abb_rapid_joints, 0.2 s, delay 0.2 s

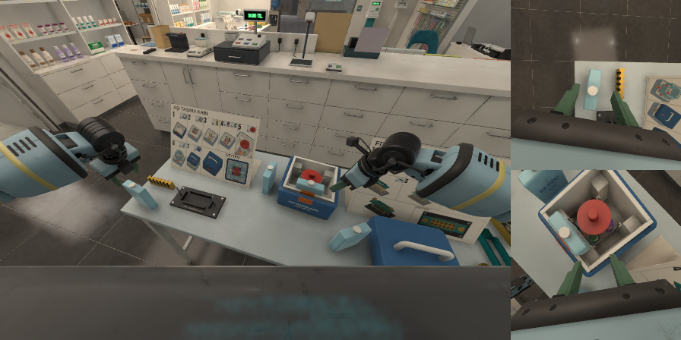R joints 64 62 -62 113 -107 72 5, 452 -282 167, 28 24 -93, 66 -75 0, 50. L joints 75 62 -72 98 -121 92 95, 481 448 173, 17 31 -94, 87 -49 -1, 58. Torso joints 516. Base. Head 0 47. Camera 93 0 621, 68 0 -73, 0 -100 0
T_ROB_R: MoveAbsJ [64.3,62.3,-62.5,113.0,-107.0,72.1,5.5], vmax, fine, tool0;
T_ROB_R: g_MoveTo 49.6;
T_ROB_L: MoveAbsJ [74.8,62.0,-71.5,98.1,-121.2,91.7,95.0], vmax, fine, tool0;
T_ROB_L: g_MoveTo 57.6;
Set_torso [516.3];
Set_base [0.0,0.0,0.0];
Set_head [0.0,47.0];

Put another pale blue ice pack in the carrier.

T_ROB_L: MoveAbsJ [73.8,61.7,-71.6,97.1,-121.5,90.8,96.2], vmax, fine, tool0;
Set_base [0.0,-0.1,0.0];
